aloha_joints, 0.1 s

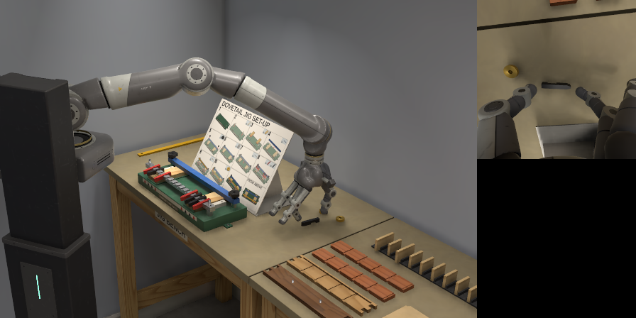R joints 54 74 -28 49 10 73 123, 371 -669 47, 0 0 -100, -76 65 0, 75, tips 0 -50 176, 30 125 157, 0 48 178, -30 125 157. Torso joints 881. Base. Camera -1443 -1157 1053, 85 35 -40, 38 -92 0
[0.938, 1.294, -0.482, 0.861, 0.174, 1.276, 2.143, 0.49, 0.000, -0.050, 0.176, 0.030, 0.125, 0.157, 0.000, 0.048, 0.178, -0.030, 0.125, 0.157, 0.881, 0.000, 0.000, 0.000]

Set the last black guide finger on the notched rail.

[0.939, 1.301, -0.481, 0.856, 0.176, 1.274, 2.144, 0.50, 0.000, -0.051, 0.176, 0.030, 0.125, 0.157, 0.000, 0.048, 0.178, -0.030, 0.125, 0.157, 0.881, 0.000, 0.000, 0.000]
